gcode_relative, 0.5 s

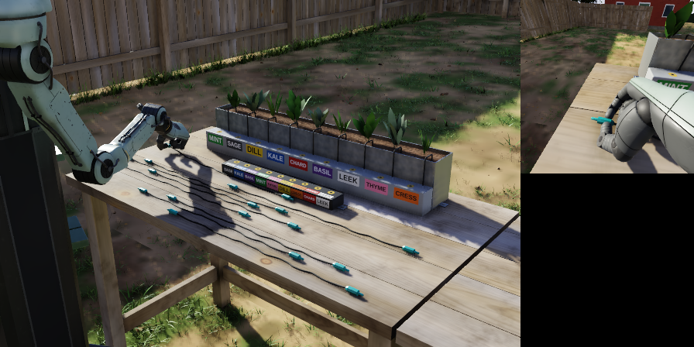R -214 647 14, -52 8 -85, 15 99 0, 0, tips 23 40 128, 25 66 130, 8 52 82, -14 49 72. Base. Camera 1462 -642 760, -63 68 -38, 74 67 -3

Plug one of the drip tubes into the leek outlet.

G91 G1 X15.5 Y-50.1 Z116.1 A4.5 B14.6 C11.8 S0.0
M100 (thumb) 1.1 1.8 -1.2
M100 (index) 0.6 -2.1 -1.9
M100 (middle) 0.3 1.0 -3.3
M100 (ring) 0.0 1.3 -3.9
